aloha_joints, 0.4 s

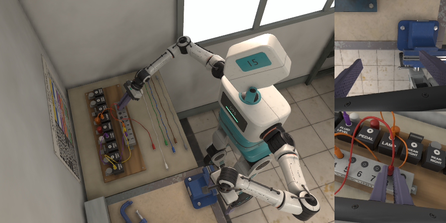R joints 43 79 -58 92 69 -32 16, 585 -491 70, 72 4 -70, 6 -100 0, 13. L joints 125 61 -102 108 112 -103 48, 399 300 281, 0 0 -100, 0 -100 0, 128. Torso joints 398. Base. Camera 742 540 1576, -22 -48 -85, -89 45 -2
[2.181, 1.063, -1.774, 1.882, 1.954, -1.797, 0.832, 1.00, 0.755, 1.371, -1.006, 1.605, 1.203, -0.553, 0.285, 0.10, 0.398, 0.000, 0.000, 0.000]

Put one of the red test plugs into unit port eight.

[2.181, 1.064, -1.775, 1.883, 1.954, -1.796, 0.833, 1.00, 0.755, 1.371, -1.005, 1.606, 1.203, -0.554, 0.286, 0.22, 0.398, 0.000, 0.000, 0.000]
